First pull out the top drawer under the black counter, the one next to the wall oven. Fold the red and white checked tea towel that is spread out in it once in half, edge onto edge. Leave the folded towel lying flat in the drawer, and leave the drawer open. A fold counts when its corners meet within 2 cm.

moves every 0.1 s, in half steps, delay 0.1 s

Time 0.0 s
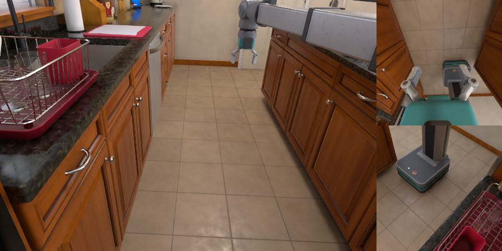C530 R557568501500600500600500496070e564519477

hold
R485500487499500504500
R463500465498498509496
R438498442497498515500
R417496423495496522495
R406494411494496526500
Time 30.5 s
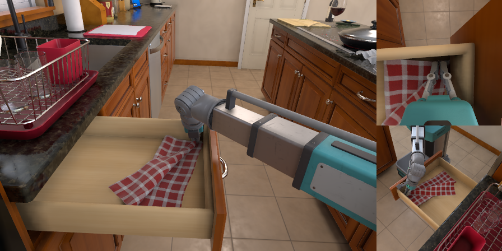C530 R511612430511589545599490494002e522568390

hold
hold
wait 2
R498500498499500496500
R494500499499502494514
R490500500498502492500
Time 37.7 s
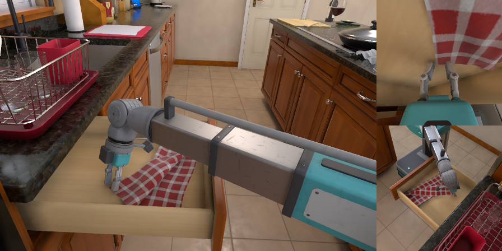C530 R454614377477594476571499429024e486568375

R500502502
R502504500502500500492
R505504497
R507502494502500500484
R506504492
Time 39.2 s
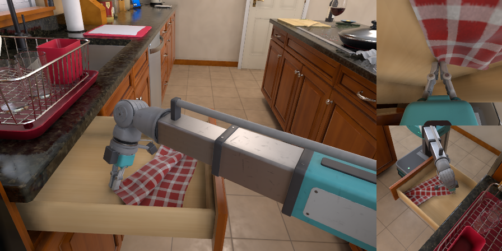C530 R457614376473592472571499430002e490569375

R517486494490500510500
R512492497494500508500
hold
hold
R500498500
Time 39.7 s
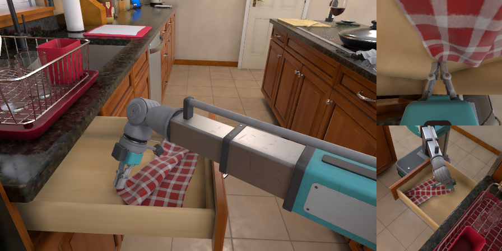C530 R460611375467588467571500430002e496568376

hold
R500488500e500488500
R500472500e500472500
R500456500e500462502
R500452500e500456502
R500456500e500456500
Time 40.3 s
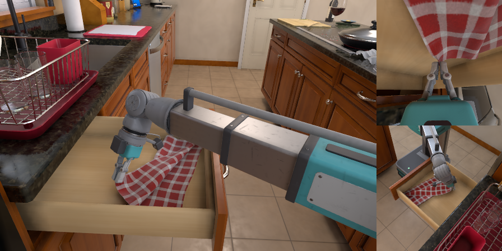C530 R460604375467588466571500430002e496561377

R500468500e500468498
hold
hold
hold
hold
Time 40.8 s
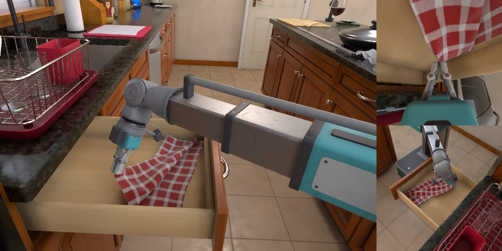C530 R460600375467588467571500430002e496556377

R502498498498500500500
R509492496494496508500
R519482494487490515500
R532472489483484522500
R545466482480480527500
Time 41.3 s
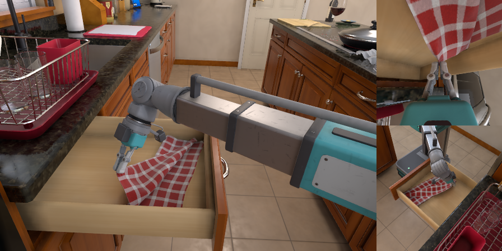C530 R464596373461581457576502435002e502557379

R556470475485476524500
R559478470492472518500
R562488467497472513500
R566496466504472509500
R566506464509472504500
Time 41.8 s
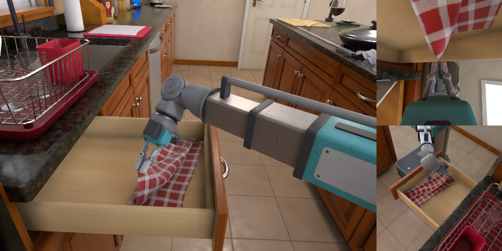C530 R480591365461571442589512455002e518557377

R561516463516474498500
R552526466523478493500
R542532470528480487500
R533534476531484485500
R524530480531488485500
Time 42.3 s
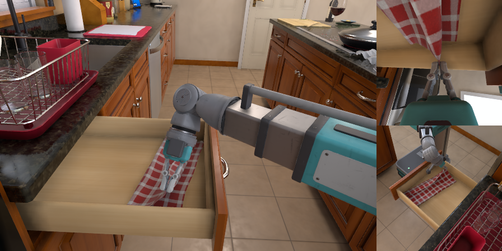C530 R493597357477583450596512475002e523557367

R517522486528492487500
R512516491521494491500
hold
hold
R500500500500500500500
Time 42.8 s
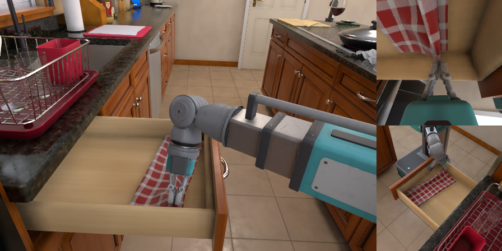C530 R497602354486593465598508483002e523557356

hold
hold
hold
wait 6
R499500496500500498500
R499500494499500496500
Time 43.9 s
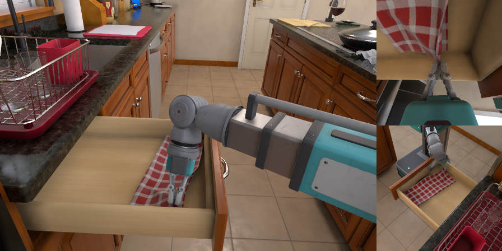C530 R497602354486593465598508483002e523557356

R500500492499498494500
R500500492
R499500496500500498500
hold
hold
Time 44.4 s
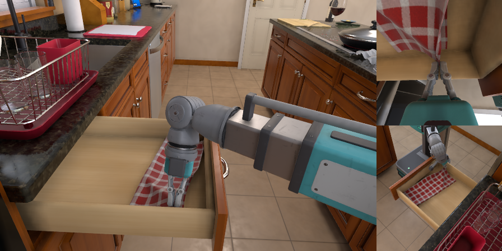C530 R496602352490593465599505484002e522557355

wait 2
R500506500e500506500
R500520500e500522500
R500536500e500536500
R500544500e500542500
R500540500e500540500
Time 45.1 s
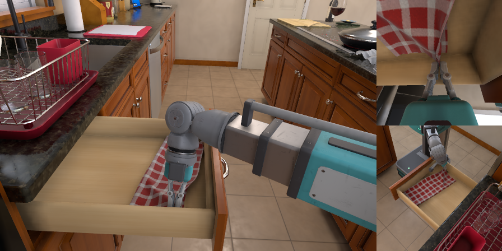C530 R496607352490593465599505484002e521563355

R500526500e500526500
hold
hold
hold
hold
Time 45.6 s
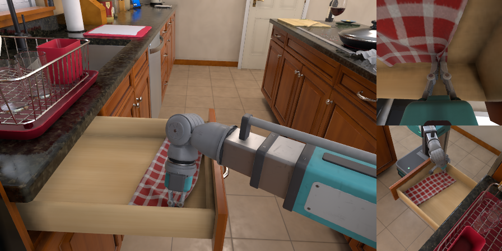C530 R496612352490593465599505484002e521567355

R502500500
R504500499500500500514
R504500499
R504498499
R502496502494500501500
R500492502488500503500
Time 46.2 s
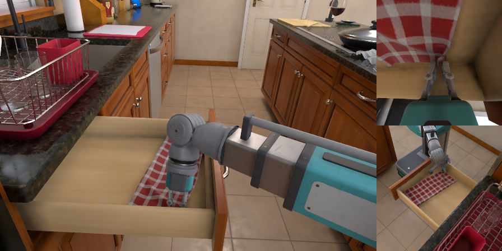C530 R497612352490593464599505484016e522566356

R499488504482500504500
R499482504479500505500
R499480504477500507500
R499480504479500507500
R499480504481500504500
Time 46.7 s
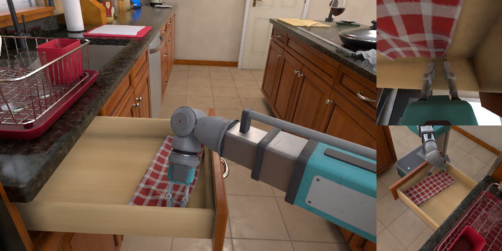C530 R497608353486585450598506483016e523567362

R498484502484500504500
R500492502
hold
hold
R493504497504500499484
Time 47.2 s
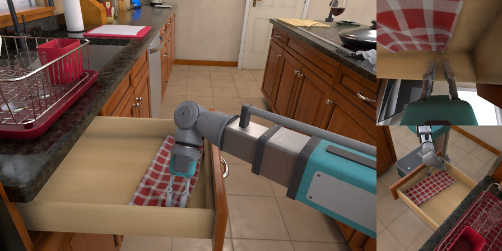C530 R497605354483579441598507482016e524567367

R485508495510500498500
R480514492516500496500
R482518492519500496500
R488520492519500494500
R497518497519500494500
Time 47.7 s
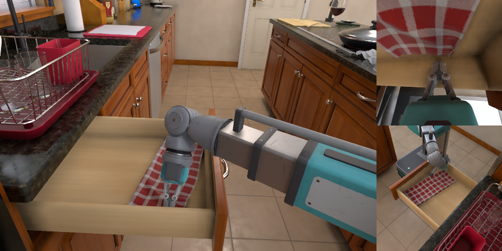C530 R493608352486586451598506483000e520566362

R503514497519500496500
R509510496518500496500
R516508496512500497500
R520506499506500499500
R520504499506500499500
